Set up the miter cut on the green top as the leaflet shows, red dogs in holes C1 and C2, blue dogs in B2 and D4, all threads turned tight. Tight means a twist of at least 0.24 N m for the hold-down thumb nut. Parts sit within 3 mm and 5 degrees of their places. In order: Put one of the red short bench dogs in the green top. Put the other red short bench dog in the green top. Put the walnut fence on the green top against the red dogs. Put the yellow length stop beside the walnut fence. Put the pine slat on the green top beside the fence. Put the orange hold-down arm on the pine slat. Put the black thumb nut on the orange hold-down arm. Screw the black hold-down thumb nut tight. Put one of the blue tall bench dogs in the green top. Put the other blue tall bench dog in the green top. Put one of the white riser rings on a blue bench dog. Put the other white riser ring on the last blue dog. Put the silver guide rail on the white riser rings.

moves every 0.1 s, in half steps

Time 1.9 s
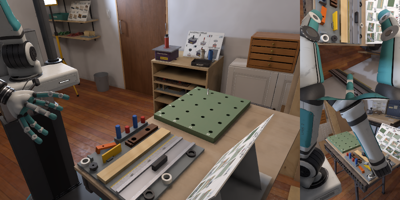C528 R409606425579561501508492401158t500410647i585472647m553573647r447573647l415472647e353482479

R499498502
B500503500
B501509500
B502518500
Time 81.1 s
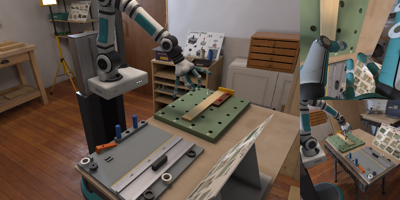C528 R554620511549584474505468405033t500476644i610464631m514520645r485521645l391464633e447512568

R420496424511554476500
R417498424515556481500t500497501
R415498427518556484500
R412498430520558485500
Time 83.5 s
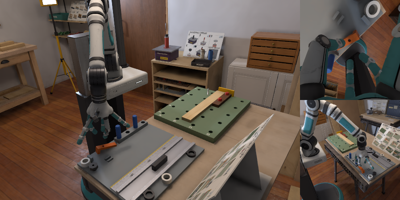C528 R443644453492600494441500581043t500470647i613464629m518524646r483524647l389464631e441519537

R499538502502508501500
R500520503
hold
hold
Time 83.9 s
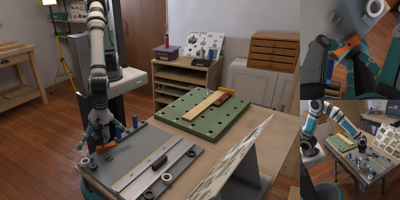C528 R443649453492600495444499583043t500470647i613464629m518524646r483524647l389464631e441521533

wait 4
R500500503
hold
hold
R499498502
R499500502
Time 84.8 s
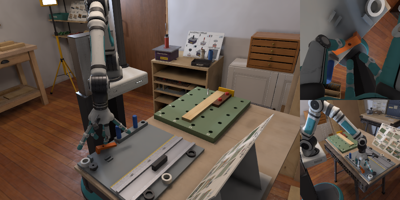C528 R443650453492600495444499583043t500470647i613464629m518524646r483524647l389464631e441521533

R498514503500498497500
R498530503
R496538502500500497500
R497536500500500497500
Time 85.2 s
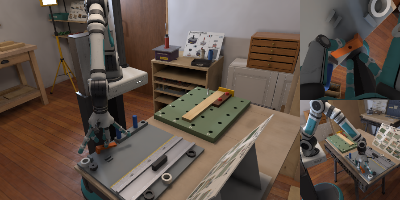C528 R443655453493600495443500582043t500470647i613464629m518524646r483524647l389464631e441522530

R499530502
R499522502
R499512502
R499502502
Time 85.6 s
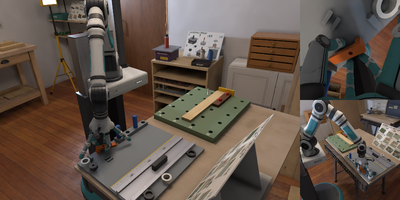C528 R443661453494600495443500582043t500470647i613464629m518524646r483524647l389464631e441524526

hold
hold
Rt500512500i499500500m496494501r504494501l495499495
hold
Rm496494501r505493500l495499495
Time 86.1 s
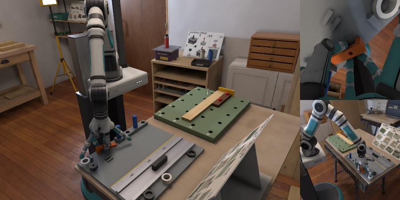C528 R443661453494600495443500582030t500480647i611464629m515520648r486520648l387463629e441524526

Rm495494499r504494499l495498495
Rt500502499m496494498r504495498l495498495
Rt500503499m494491497r505493497l497499496
Rt500504497m493490496r507491495l499500499
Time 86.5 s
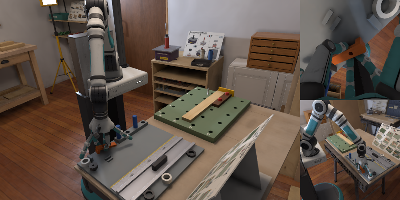C528 R443660453494600495443500582024t500480648i611464630m511516647r489516647l384462626e441524526

Rt500506497m493490496r507489495l499500498
Rt500508496m494490495r506489495l497499497
Rt500512494r504491495
Rt500515493m498493496r502493496
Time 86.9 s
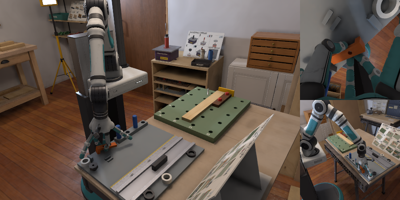C528 R443660453494600495443500582020t500478648i611464630m509514647r491513646l383462625e441524526

hold
hold
R499494502
R499488502
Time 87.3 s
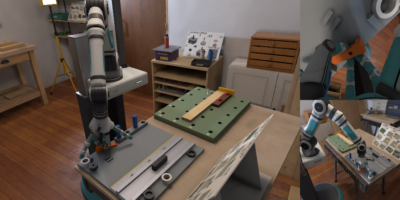C528 R443660453494600495443500582021t500480647i611464630m509515647r491515646l382462624e441524527

R499480502
R500476503
R500476503
R499478502
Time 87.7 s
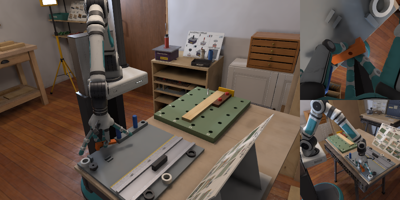C528 R443655453494600495443500582021t500480647i611464630m509515647r491515646l382462624e441523529

hold
R499494502
hold
hold
R500480503500492500500
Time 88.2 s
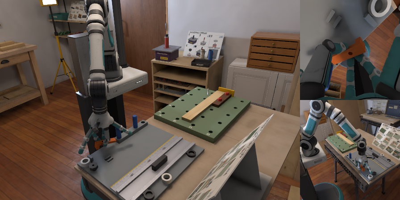C528 R443654453494600495442500582021t500480647i611464630m509515647r491515646l382462624e441522530

R502458504497484500500
R509438507490476500500
R517426514483468499500
R531418522474458500500
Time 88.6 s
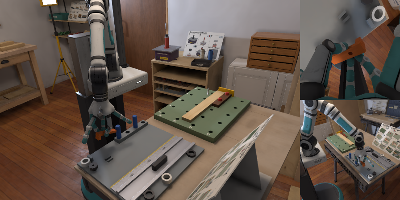C528 R445642454495599487429506570021t500480647i611464630m509515647r491515646l382462624e440517542

R546420529467452499500
R558432533464452500500
R564446535463452501500
R569460539462450503500
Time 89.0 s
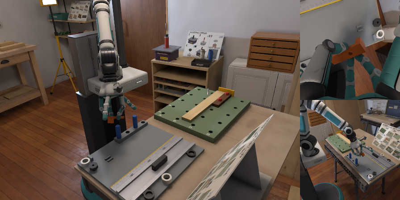C528 R459626461506591458407520532021t500480647i611464630m509515647r491515647l382462624e439511566

R571468539463448504500
R576476540469446506500
R580482541474446510500
R583488540482444513500
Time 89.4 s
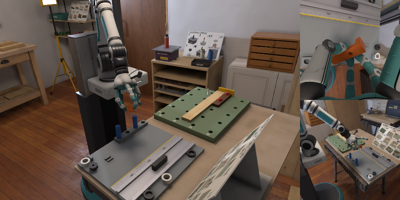C528 R476621470520580444402516488021t500480647i611464630m509515647r491515647l382462624e435512581

R584494539488442518500
R584498539489442520500
R583500540488442521500
R580500541488442521500
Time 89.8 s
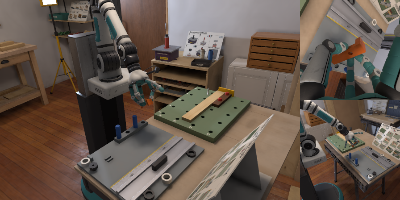C528 R492620477530579447413500451021t500480647i611464630m509515647r491515647l382462624e432512583

R580500541488442521500
R577500541487442520500
R575500544484442520500
R574500546484442520500
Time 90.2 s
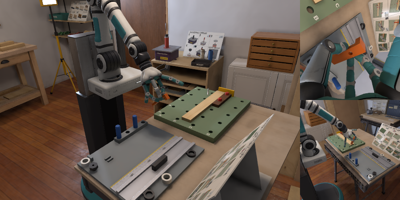C528 R509621487538579452443480420021t500480647i611464630m509515647r491515647l382462624e432512580

R572500547482442519500
R569500548482444516500
R568500549481444518500
R567500551481442518500
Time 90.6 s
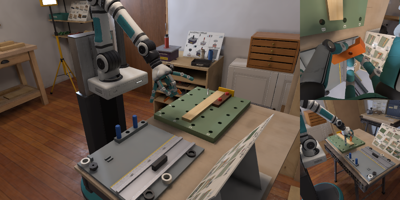C528 R527621499547579460490459409021t500480647i611464630m509515647r491515647l382462624e433511577

R566500552479442517500
R565498554478444515500
R563498555479444514500
R561500559477444513500
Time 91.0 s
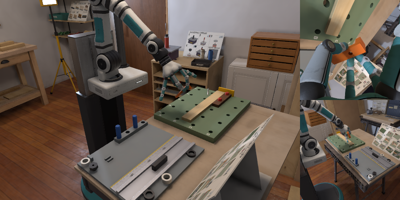C528 R539621509552579467528447420021t500480647i611464630m509515647r491515646l382462624e437511573

R561500561476444511500
R560498563474444513500
R559498564474444510500
R556498570474444510500
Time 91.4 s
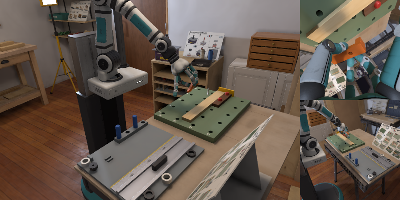C528 R554621525558578475565438456021t500480647i611464630m509515647r491515646l382462624e441511571

R555498572474444510500
R554498574474444510500
R556498575477446513500
R554500576478446521500
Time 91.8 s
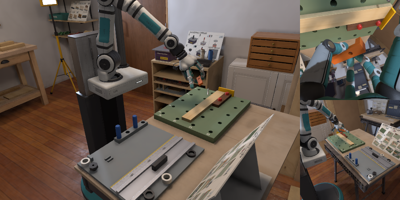C528 R567621541558580485581441498021t500480647i611464630m509515647r491515646l382462624e448512570

R554502576480448528500
R554506574481452533500
R552512569483454538500
R550522568484456539500
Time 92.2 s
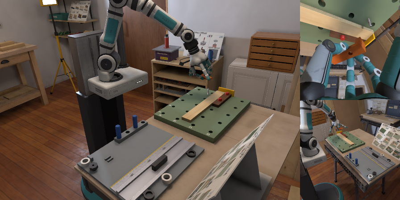C528 R578624557539592490587467537021t500480647i611464630m509515647r491515646l382462624e463515570

R549532567484456539500
R545548562484456539500
R540564552487458536500
R527570537490464528500
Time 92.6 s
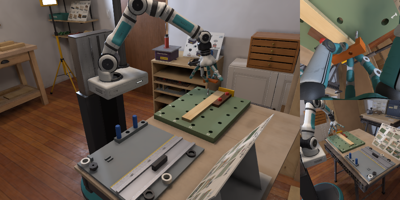C528 R588636570515598489575496566021t500480647i611464630m509515647r491515646l382462624e485525574

R512566520493470518500
R503550510497480508500
R498534503499490502500
R497516500
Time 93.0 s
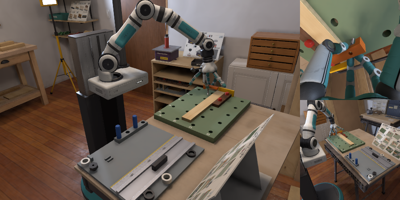C528 R589647572510599488566502575021t500480647i611464630m509515647r491515646l382462624e494532575

hold
hold
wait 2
R498496499498498499500
R497496498
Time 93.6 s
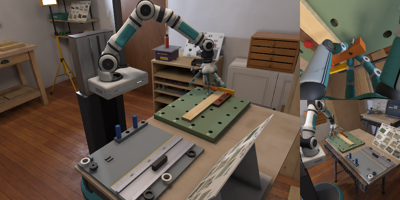C528 R589647572511599487566502575021t500480647i611464630m509515647r491515646l382462624e495532575

R496496499500500500500
hold
hold
R497504500
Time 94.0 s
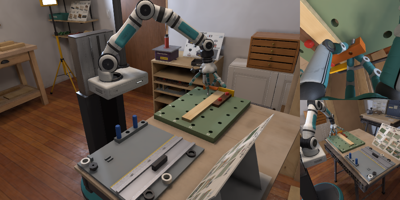C528 R589647572511599487566502575021t500480647i611464630m509515647r491515646l382462624e494532575

R499510502499502502500
R499510502
R497510500500500500500
R496520499
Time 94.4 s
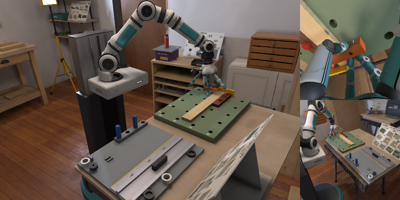C528 R589649572510599487567503574021t500480647i611464630m509515647r491515646l382462624e496533576

R498528499
R497524500
R497512500
R497504500
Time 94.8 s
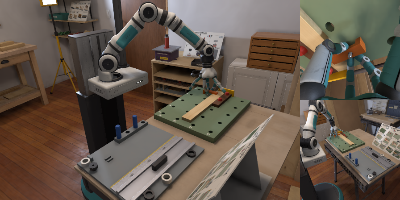C528 R589655572510599487566503575021t500480647i611464630m509515647r491515646l382462624e498535576

hold
hold
Rt500488499m504506500r496506500l501500500
Rt500490498
Rt500490497l500500499
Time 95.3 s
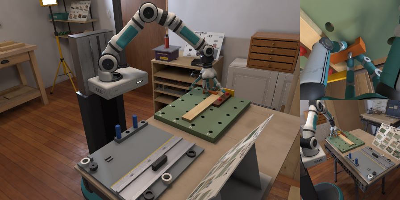C528 R589655572510599487567503575025t500476646i611464630m510516646r490516646l383462625e498535576

Rt500495499m505506500r495507500l497499496
Rt500501501m503503500r497503500
Rt500503502m502501500r498501500
hold
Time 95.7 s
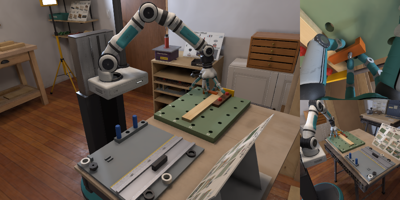C528 R589655572510599487567503575040t500470646i611464630m515522647r485523646l386463627e498535576

Rt500503501
Rm500499500
Rt500501500
hold
hold
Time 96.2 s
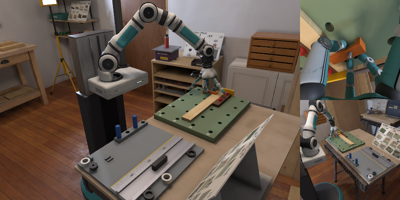C528 R589655572510599487567503575037t500474647i611464630m515521647r485522646l385463627e498535576

R497482500t500501500i502499499m500499500l502501502
R497464500t500505498i501500500m498497498r501497499l503501503
R497448500t500501500i501500500m500499500r500499500l501500501
R497442500
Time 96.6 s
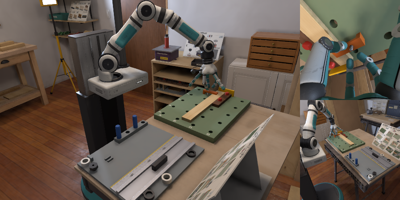C528 R589647572510599487567503575033t500476646i613464629m515520646r485521646l389464631e496533575

R497448500r500500501l497499497
R497460500
R497478500
hold
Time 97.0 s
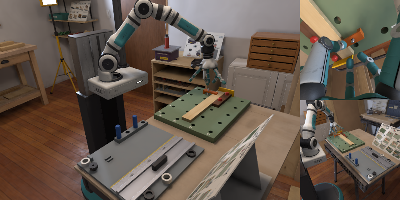C528 R589640572510599487567503575035t500475647i613464629m515520647r485521647l388464630e492530575

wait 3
Rt500496501i499500501m502503501r498503501l499500499
Rt500481505i493502506m511515505r489515505l506502505
Rt500460506i483505513m524534506r476534505l515505511
Rt500449501i476508515m532545500r467545500l522507513
